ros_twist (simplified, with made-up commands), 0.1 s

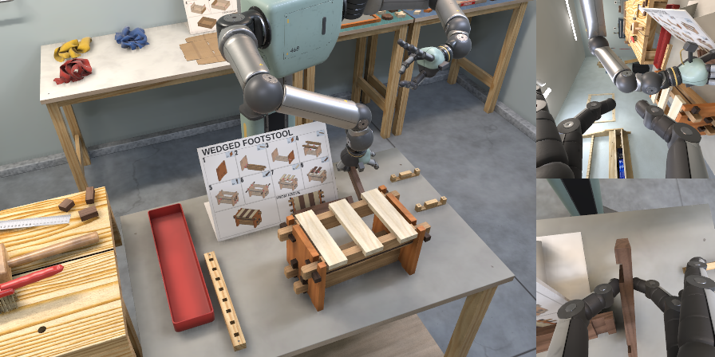R 419 -29 963, -39 31 -87, 37 92 16, 9, tips 0 -13 144, 23 83 143, 0 13 146, -23 78 145. L 464 101 1274, -1 -99 -12, 7 12 -99, 24, tips 0 22 144, 23 -101 130, 0 -20 146, -23 -99 133. Base. Camera 1312 -945 1995, -64 42 -65, 57 82 -3

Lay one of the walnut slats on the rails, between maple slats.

right_twist: {linear: {x: 0.083, y: -0.061, z: 0.072}, angular: {x: 0.87, y: 0.57, z: -0.76}}
right_gripper: {position: 0.000}
right_thumb: {thumb_x: 0.000, thumb_y: 0.000, thumb_z: 0.000}
right_index: {index_x: 0.000, index_y: 0.000, index_z: 0.000}
right_middle: {middle_x: 0.000, middle_y: 0.000, middle_z: 0.000}
right_ring: {ring_x: 0.000, ring_y: 0.000, ring_z: 0.000}
left_twist: {linear: {x: -0.033, y: 0.018, z: 0.086}, angular: {x: 0.62, y: 0.11, z: -1.12}}
left_gripper: {position: 0.024}
left_thumb: {thumb_x: 0.000, thumb_y: 0.000, thumb_z: 0.000}
left_index: {index_x: 0.000, index_y: 0.000, index_z: 0.000}
left_middle: {middle_x: 0.000, middle_y: 0.000, middle_z: 0.000}
left_ring: {ring_x: 0.000, ring_y: 0.000, ring_z: 0.000}
cmd_vel: {linear: {x: 0.000, y: 0.000}, angular: {z: 0.00}}
